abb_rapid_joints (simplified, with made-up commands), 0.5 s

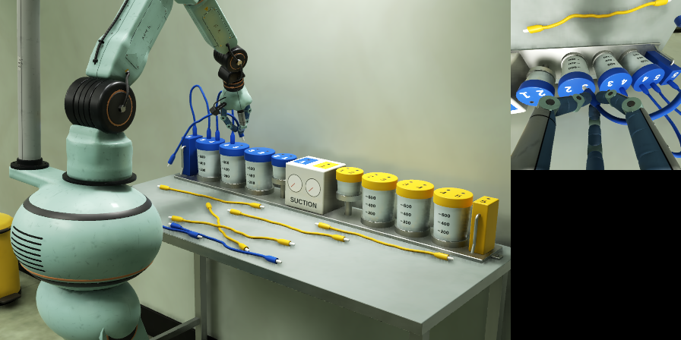R joints -8 29 104 27 21 -76, 580 120 221, 38 22 -90, 43 82 38, 9, tips 0 -16 143, 11 3 146, -10 3 145. Torso joints 315. Base. Camera -971 -1304 676, 72 63 -27, 66 -75 0
MoveAbsJ [-7.6,28.7,104.1,26.7,20.6,-75.7], v10, fine, tool0;
g_MoveTo 8.7;
Set_thumb [0.0,-15.8,143.4];
Set_index [10.7,2.6,146.0];
Set_middle [-9.7,3.0,145.4];
Set_torso [315.0];
Set_base [0.0,0.0,0.0];

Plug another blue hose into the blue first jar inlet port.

MoveAbsJ [0.3,40.1,85.1,40.8,44.8,-104.0], v200, fine, tool0;
g_MoveTo 16.8;
Set_thumb [0.0,1.8,133.0];
Set_index [-20.9,-12.6,120.9];
Set_middle [20.1,-11.8,121.4];
Set_base [-0.2,-0.1,0.0];
